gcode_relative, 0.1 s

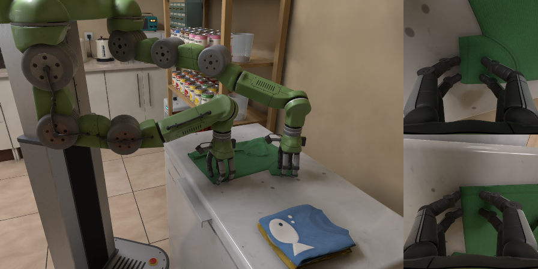R 475 37 15, -2 3 -100, -66 75 3, 30, tips 19 -23 147, 18 23 146, -18 22 146, -18 -23 147. L 700 145 15, 0 3 -100, -19 98 3, 34, tips 19 25 146, 18 -25 146, -18 -25 146, -18 25 147. Base. Camera 631 -796 560, -23 88 -42, 96 26 1

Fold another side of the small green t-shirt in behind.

T1 G91 G1 X-0.6 Y0.7 Z0.0 A0.0 B0.0 C0.0 S13.8
T1 M100 (thumb) 0.0 5.1 -1.6
T1 M100 (index) 0.0 -7.3 -2.6
T1 M100 (middle) 0.0 -7.3 -2.6
T1 M100 (ring) 0.0 7.2 -2.6
T2 G91 G1 X-0.1 Y1.2 Z0.0 A0.0 B0.0 C0.0 S15.1
T2 M100 (thumb) 0.0 -6.7 -2.5
T2 M100 (index) 0.0 9.4 -3.5
T2 M100 (middle) 0.0 9.1 -3.5
T2 M100 (ring) 0.0 -9.4 -4.0
